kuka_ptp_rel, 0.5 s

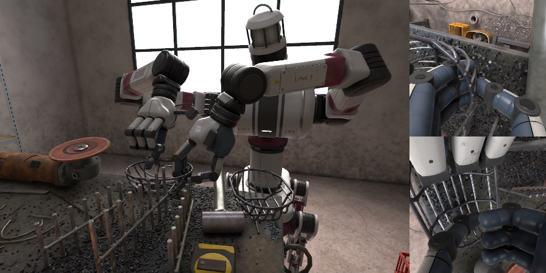R joints 145 49 94 107 77 86 -120, 747 -238 71, 56 -2 -83, 83 -4 56, 0, tips 0 -3 147, 23 11 109, 0 12 108, -23 11 109. L joints 154 0 68 64 -47 -57 -34, 739 -145 32, 14 -45 -88, 0 89 -46, 0, tips 0 4 140, 23 -12 144, 0 -9 142, -23 -10 143. Torso joints 17. Camera 1177 22 266, -92 -28 -28, -28 96 -1

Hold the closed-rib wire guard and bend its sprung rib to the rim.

R: PTP_REL {A1 0.54, A2 1.28, A3 0.20, A4 -0.77, A5 0.73, A6 0.00, A7 -2.07}
R: SET_thumb({thumb_x 0.0, thumb_y 1.1, thumb_z -1.5})
L: PTP_REL {A1 1.35, A2 -0.39, A3 -2.38, A4 0.10, A5 -0.44, A6 -3.62, A7 0.31}
L: SET_thumb({thumb_x 0.0, thumb_y -1.5, thumb_z -1.3})
L: SET_index({index_x 0.0, index_y 0.1, index_z 0.1})
